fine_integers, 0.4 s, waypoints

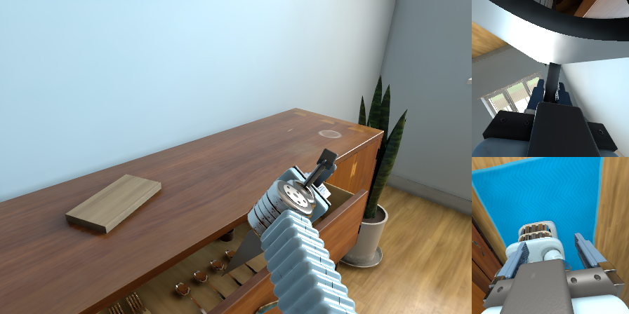R 424 -203 839, 0 0 -100, 0 -100 0, 94. L 268 447 893, 92 28 -28, -8 83 56, 26. Camera -256 172 1220, 66 62 -43, 70 -72 3
42433,-20272,83926,31410,0,-19,9400,26817,44692,89267,3062,18812,6330,2631

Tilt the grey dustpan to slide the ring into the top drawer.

42418,-20273,83938,31410,0,-6,9400,26714,45983,89276,2730,18918,5806,14
